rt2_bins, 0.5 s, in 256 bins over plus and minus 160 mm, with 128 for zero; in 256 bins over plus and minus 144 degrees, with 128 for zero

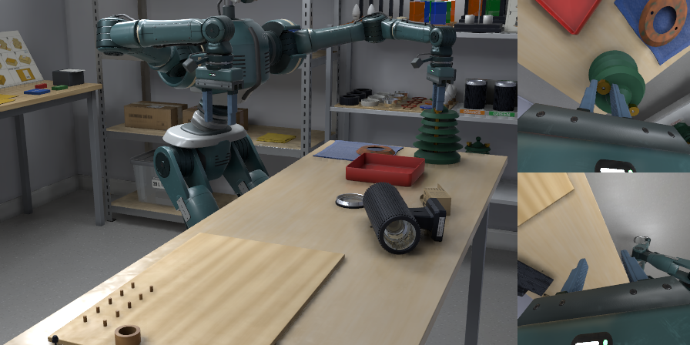R 443 -409 988, 0 0 -100, -99 -17 0, 61. L 551 384 930, -1 -2 -100, -78 63 0, 24. Base. Camera 1691 -1503 1311, -69 67 -27, 70 71 -1

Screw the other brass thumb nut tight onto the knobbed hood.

0 128 128 128 128 128 128 114 128 128 128 129 128 71 223 128 128 128
